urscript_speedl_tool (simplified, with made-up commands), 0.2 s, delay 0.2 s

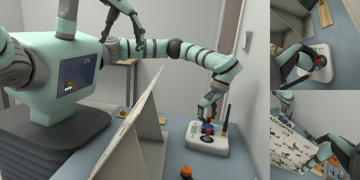R -32 45 476, -8 100 4, 90 8 -43, 81, tips 13 -10 103, 18 89 104, 3 90 105. L 293 331 682, 33 94 11, 90 -34 28, 21, tips 13 -23 104, 20 -56 105, 5 -56 105. Base. Camera 402, 1 32 95, 100 -4 0

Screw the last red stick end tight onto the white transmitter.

right: speedl(in_tool([0.000, 0.000, 0.000, 0.00, 0.00, 0.00]), a=5)
right: rq_move(0)
right: set_thumb([0.000, 0.000, 0.000])
right: set_index([0.000, 0.000, 0.000])
right: set_middle([0.000, 0.000, 0.000])
left: speedl(in_tool([-0.002, 0.002, 0.000, 0.02, 0.70, -1.94]), a=5)
left: rq_move(187)
left: set_thumb([0.000, 0.000, 0.000])
left: set_index([0.000, 0.000, 0.000])
left: set_middle([0.000, 0.000, 0.000])
set_base([0.000, 0.000, 0.00])
